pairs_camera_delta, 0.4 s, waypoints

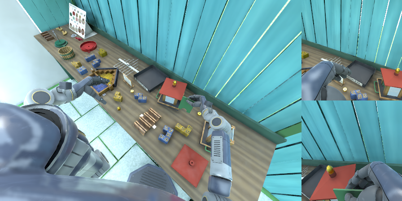R 226 1 719, -66 -9 75, 57 -70 43, 0, tips 17 44 121, 22 58 124, 4 57 123, -12 60 122, -28 77 109. L -216 -45 567, 67 30 68, 5 90 -44, 96, tips 15 12 123, 21 -106 124, 4 -106 125, -13 -107 122, -28 -104 102. Base. Head 19 56. Camera 1650, 0 -56 -83

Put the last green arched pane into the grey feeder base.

R: position x=+144 y=+24 z=-49 rotation rx=+2.2 ry=-0.9 rz=-4.3 thumb thumb_x=+1 thumb_y=+10 thumb_z=-4 index index_x=-1 index_y=-5 index_z=-1 middle middle_x=+0 middle_y=-4 middle_z=-2 ring ring_x=+0 ring_y=+0 ring_z=+0 little little_x=+0 little_y=+0 little_z=+0 | L: position x=+0 y=+0 z=+0 rotation rx=+0.1 ry=+0.0 rz=+0.0
